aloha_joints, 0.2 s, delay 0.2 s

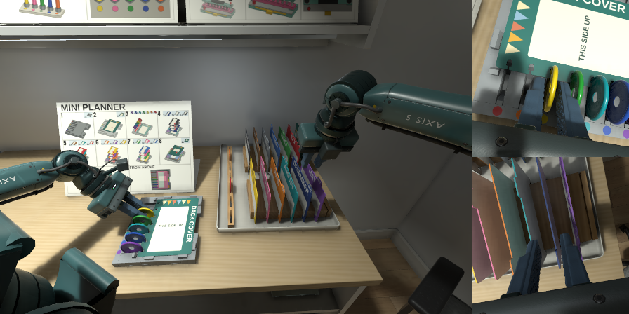R joints 102 5 -96 71 -89 73 38, 556 65 187, 30 16 -94, 50 -87 1, 23. L joints 103 111 -119 107 -64 60 -75, 313 444 41, 30 -51 -81, -86 -51 -1, 15. Torso joints 345. Base. Head 28 35. Camera 107 41 490, 72 38 -57, 47 -88 0
[1.790, 1.932, -2.081, 1.873, -1.111, 1.050, -1.306, 0.14, 1.782, 0.084, -1.680, 1.246, -1.556, 1.279, 0.658, 0.21, 0.345, 0.000, 0.000, 0.000, 0.488, 0.612]

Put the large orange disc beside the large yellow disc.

[1.828, 1.959, -2.041, 1.898, -1.135, 1.112, -1.252, 0.14, 1.781, 0.085, -1.681, 1.248, -1.558, 1.277, 0.659, 0.21, 0.346, 0.000, 0.000, 0.000, 0.486, 0.613]
